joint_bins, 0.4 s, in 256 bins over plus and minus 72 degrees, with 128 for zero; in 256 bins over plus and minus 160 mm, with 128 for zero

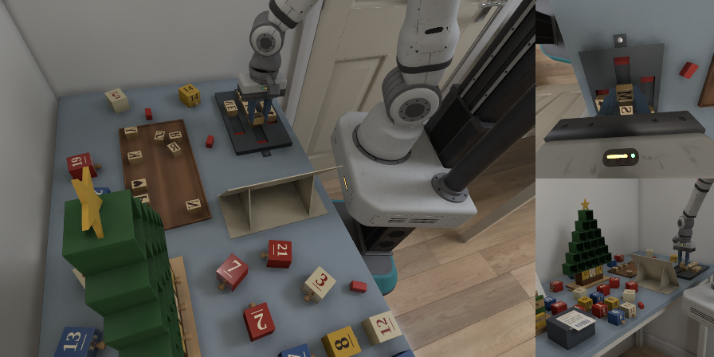R joints 9 13 136 0 31 64, 404 -53 64, 0 0 -100, 96 29 0, 29. Torso joints 434. Base. Camera 463 564 601, -11 -60 -79, -99 4 11

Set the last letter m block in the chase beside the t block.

128 129 129 128 126 128 0 128 128 128 128
